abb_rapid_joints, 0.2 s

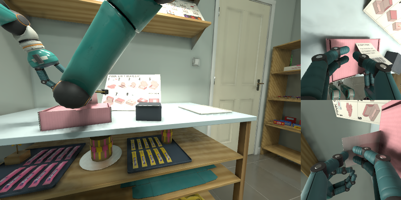R joints 143 1 -133 73 -160 68 147, 673 208 952, 95 30 6, 6 4 -100, 8, tips 0 -13 146, 12 12 147, -12 11 146. L joints 135 75 -109 66 -52 61 -63, 694 319 965, 36 -31 -88, 21 -89 40, 6, tips 0 12 145, 12 -11 146, -12 -11 147. Torso joints 363. Base. Head -8 6. Camera 184 -13 948, 98 -14 -11, -14 -99 0
T_ROB_R: MoveAbsJ [143.0,0.7,-133.1,73.1,-160.4,68.1,147.2], vmax, fine, tool0;
T_ROB_R: g_MoveTo 7.6;
T_ROB_R: Set_thumb [0.0,-13.2,145.7];
T_ROB_R: Set_index [11.5,11.8,146.6];
T_ROB_R: Set_middle [-11.5,11.2,146.3];
T_ROB_L: MoveAbsJ [134.7,75.0,-108.5,66.3,-51.6,61.3,-62.6], vmax, fine, tool0;
T_ROB_L: g_MoveTo 6.3;
T_ROB_L: Set_thumb [0.0,12.4,145.4];
T_ROB_L: Set_index [11.5,-10.9,146.5];
T_ROB_L: Set_middle [-11.5,-11.2,146.7];
Set_torso [363.0];
Set_base [0.0,0.0,0.0];
Set_head [-7.9,6.1];

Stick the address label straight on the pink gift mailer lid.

T_ROB_R: MoveAbsJ [143.6,1.4,-132.2,76.7,-159.7,69.6,147.4], vmax, fine, tool0;
T_ROB_R: g_MoveTo 7.1;
T_ROB_R: Set_thumb [0.0,-12.6,144.9];
T_ROB_R: Set_index [11.5,11.2,145.8];
T_ROB_R: Set_middle [-11.5,11.5,146.5];
T_ROB_L: g_MoveTo 7.0;
T_ROB_L: Set_thumb [0.0,12.9,145.0];
T_ROB_L: Set_index [11.5,-12.0,146.7];
T_ROB_L: Set_middle [-11.5,-11.6,146.6];
Set_base [-0.1,-0.1,0.0];
